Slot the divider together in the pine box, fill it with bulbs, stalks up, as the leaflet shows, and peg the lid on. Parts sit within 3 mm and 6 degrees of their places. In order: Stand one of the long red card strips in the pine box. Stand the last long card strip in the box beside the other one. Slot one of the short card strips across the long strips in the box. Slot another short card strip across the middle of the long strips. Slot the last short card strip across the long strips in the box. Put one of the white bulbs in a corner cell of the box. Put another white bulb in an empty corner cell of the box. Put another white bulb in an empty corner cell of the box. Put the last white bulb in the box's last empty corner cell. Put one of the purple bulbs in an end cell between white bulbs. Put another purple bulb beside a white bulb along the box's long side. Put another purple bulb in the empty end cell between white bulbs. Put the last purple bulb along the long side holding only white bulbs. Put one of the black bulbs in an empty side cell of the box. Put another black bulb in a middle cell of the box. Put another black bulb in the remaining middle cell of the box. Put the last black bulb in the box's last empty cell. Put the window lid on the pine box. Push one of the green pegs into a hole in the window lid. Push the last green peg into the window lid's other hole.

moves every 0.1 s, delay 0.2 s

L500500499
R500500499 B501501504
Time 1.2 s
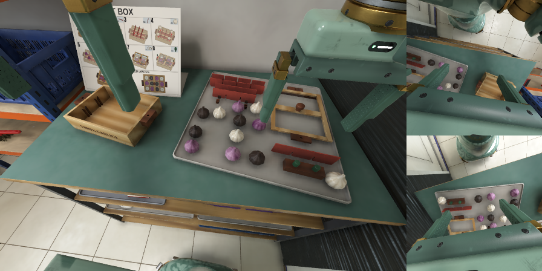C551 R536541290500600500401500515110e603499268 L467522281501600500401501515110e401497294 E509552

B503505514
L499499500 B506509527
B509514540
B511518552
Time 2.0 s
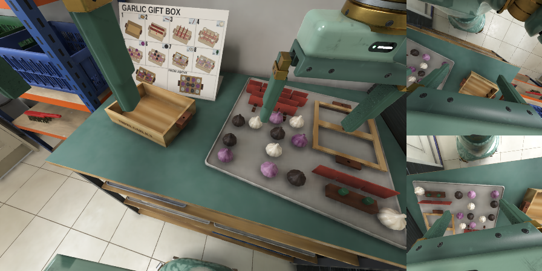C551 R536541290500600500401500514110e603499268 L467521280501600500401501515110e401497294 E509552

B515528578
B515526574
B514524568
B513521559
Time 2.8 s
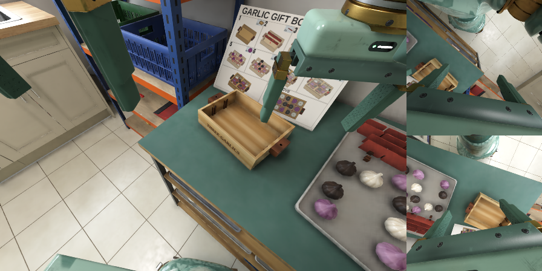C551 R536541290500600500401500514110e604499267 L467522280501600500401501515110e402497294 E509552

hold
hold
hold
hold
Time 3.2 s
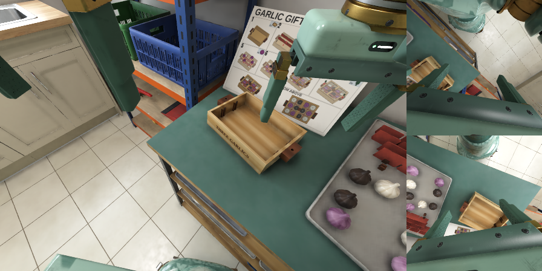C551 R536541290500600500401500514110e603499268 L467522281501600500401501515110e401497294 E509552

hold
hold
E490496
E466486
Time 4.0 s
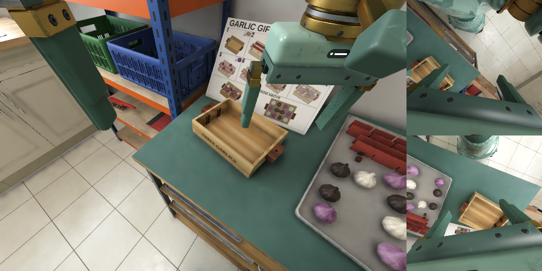C546 R522543296500600500400500492110e593501289 L457523271501600500400501493110e390499270 E496547

E376450
E400460
E436474
hold
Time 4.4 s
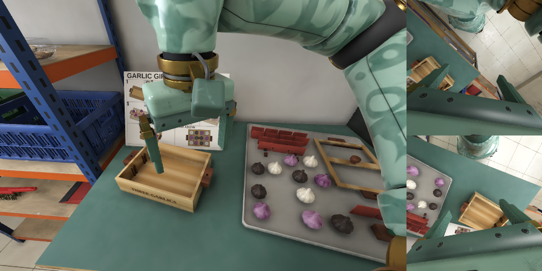C534 R485548296500600500417500444110e550505326 L441528243500600501417501444110e384504208 E466535

hold
hold
hold
hold
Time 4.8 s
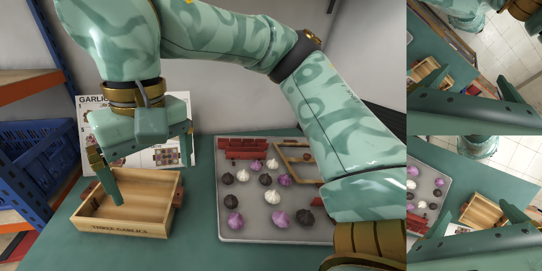C531 R478549294500600500424500435110e539506331 L440529236500600501424501435110e387505195 E460532

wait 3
R500500498499500500500
R500501495497501500500e501501501
R499501492494501501500e503501501
R499501490492501501500e504501501
R498502488490502501500e504503502
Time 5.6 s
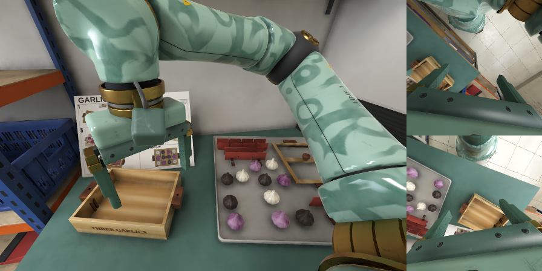C531 R477549292499600496424497435110e539507331 L440529236500600501424501435110e387505195 E460532

R497501485489503501500e505502502
R497500482486504502500e506503502
R496498479484505502500e506503502
R494496476481507502500e506503502
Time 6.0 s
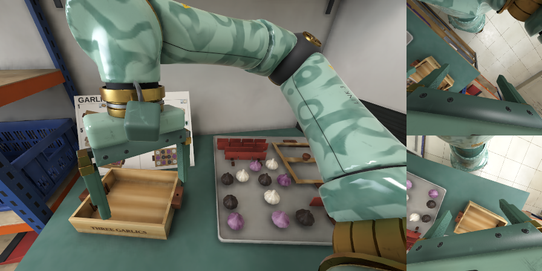C531 R476550286497598480422485440110e541507332 L440529236500600501424501435110e387505195 E460532

R492492475478509502500e506504502
R490488474476511502500e510504503
R487484474474514502500e508506503
R484479475472517501500e509506503
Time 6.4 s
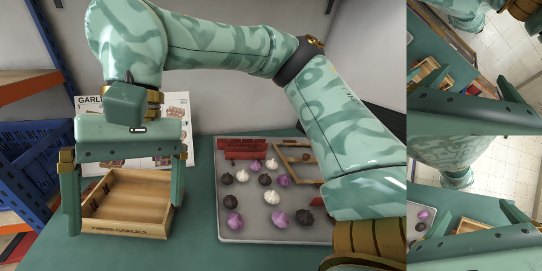C531 R473547276491588453416468457110e543508332 L440529236500600501424501435110e387505195 E460532

R480474479469519500500e510506503
R476468485467522500500e511507503
R471464493466525498500e510507503
R467462502464528496500e511507503
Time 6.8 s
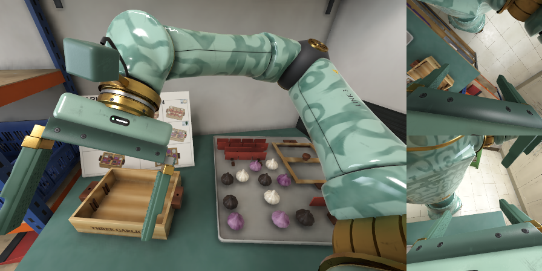C531 R465536267474561425409458497110e547510333 L440529236500600501424501435110e387505195 E460532

R464461514462531494500e513508503
R462463528461533492500e513509503
R461469543460535490500e513510503
R462477555460537488500e513508502
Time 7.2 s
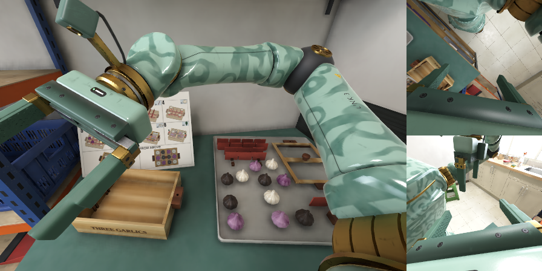C531 R450521272444523421417480553110e551513334 L440529236500600501424501435110e387505195 E460532

R466489567459538485500e513509502
R472502576459539483500e512510502
R481518583459539481500e512509501
R491533584459539479500e514508501
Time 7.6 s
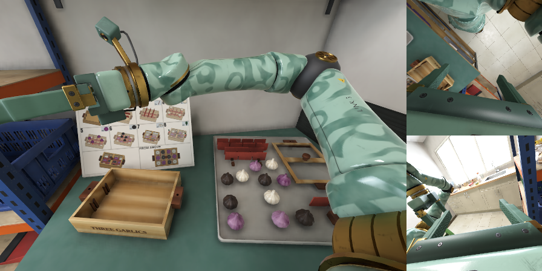C531 R435516298411501454458536583110e556516335 L440529236500600501424501435110e387505195 E460532

R503547581460539477500e514509501
R516559574461538475500e513508500
R528566568459539475500e512509500
R538567561457541475500e512509500
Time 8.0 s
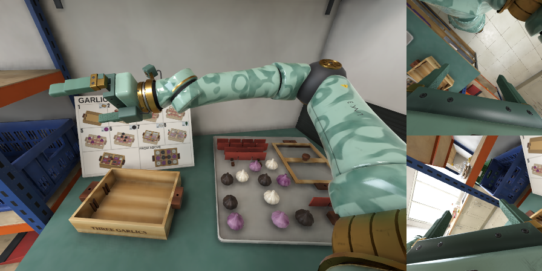C531 R435534332402520502518582554110e561520336 L440530236500600501424501435110e387505195 E460532

R546560553456543478500e510506499
R551549545457544482500e509505499
R551537537460545487500e509505499
R550528528464544489500e507506500
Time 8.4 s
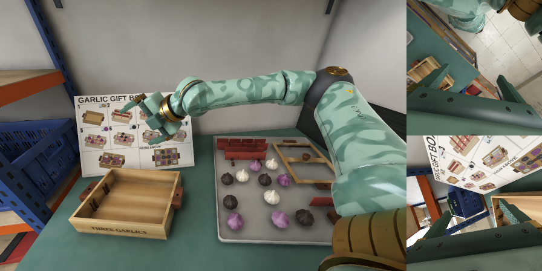C531 R453559354425559529554580475110e566522335 L440529235500600501424501435110e387505195 E460532

R549523521467543490500e506505499
R548518514471540491500e505504499
R546516508474538491500e505504499
R544512504477535491500e505503500
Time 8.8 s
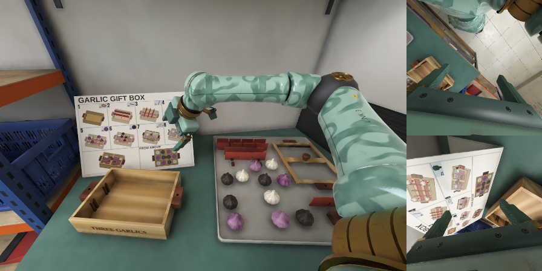C531 R473569364454583531528547416110e569525335 L440529236500600501424501435110e387505195 E460532

R541509501480532491500e504503499
R538506499482530491500e503504500
R535504497485527491500e505503499
R531503496487524492500e504502499
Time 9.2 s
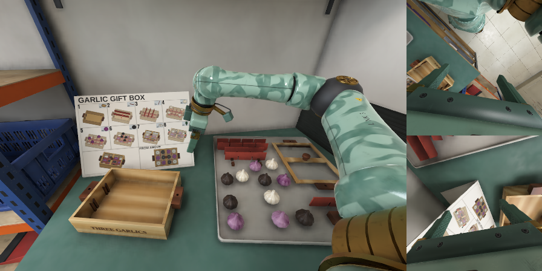C531 R490574365477595519488517402110e572527334 L440529236500600501424501435110e387505195 E460532

R528500496489521493500e504503499
R525499496491518493500e502503500
R521499497492515493500e501502500
R517498498494512495500e500500500
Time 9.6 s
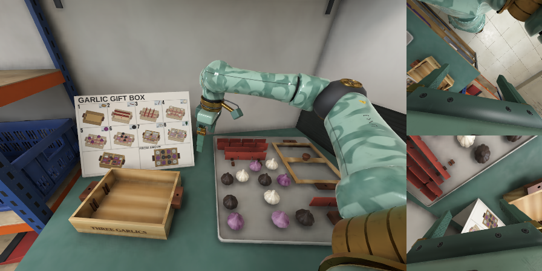C531 R502574363492599508460504408110e574528334 L440529236500600501424501435110e387505195 E460532

R513498498495510496500e500500500
R511499498496508497500e501502500
R508500498498505497500
R505500499499503498500
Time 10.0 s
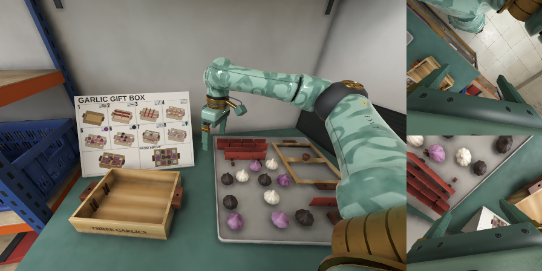C531 R507574363498600501447500415110e574529334 L440529236500600501424501435110e387505195 E460532

hold
hold
hold
hold
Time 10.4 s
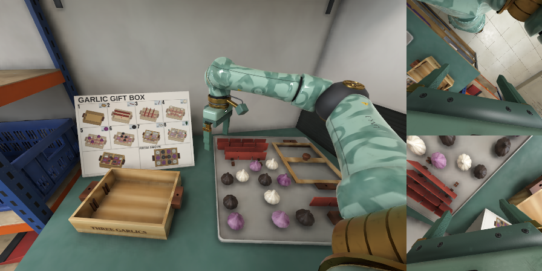C531 R509574362500600500444500417110e575529334 L440529236500600501424501435110e387505195 E460532

hold
R500498499
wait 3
R500500499 L501499499
Re499499500 L501496499e502494496
R500501500e500496499 L501492499e503488492
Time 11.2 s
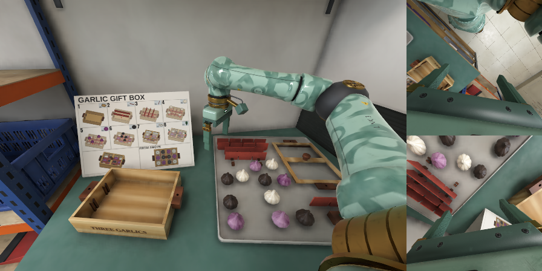C531 R509574362500600500444500417110e575529334 L440529235500600501424501435110e387505195 E460532

Re500492498 L501488498e504484491
Re500490498 L501485498e505482491
Re500489497 L501483499e506480491
Re500487497 L500481500e506479491
